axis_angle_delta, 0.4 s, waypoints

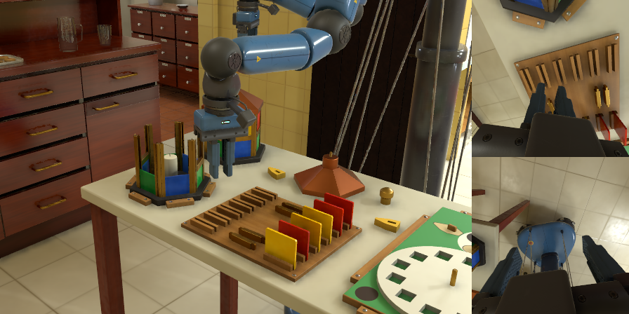R 449 -105 205, 0 0 -100, 0 -100 0, 94. L 288 604 105, 0 0 -100, -77 -64 0, 18. Base. Camera -34 1514 526, 28 -88 -38, -95 -31 1

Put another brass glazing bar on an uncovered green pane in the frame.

right position: 0.0 0.0 0.0
left position: -7.4 9.0 -7.1; rotation: 0.02 0.01 1.00 25.4
base: 0.0 0.0 0.0
